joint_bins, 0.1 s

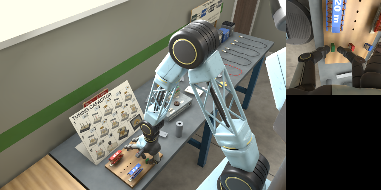R joints -9 25 -2 140 2 8 0, 499 58 56, 12 1 -99, 99 10 12, 21, tips 0 -22 176, 30 125 157, 0 22 178, -30 125 157. Torso joints 552. Base. Camera -56 589 1095, 57 -53 -63, -70 -72 -3

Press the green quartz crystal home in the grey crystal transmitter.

129 128 128 128 128 128 128 21 128 129 128 128 128 128 128 127 128 128 128 128 128 128 128 128
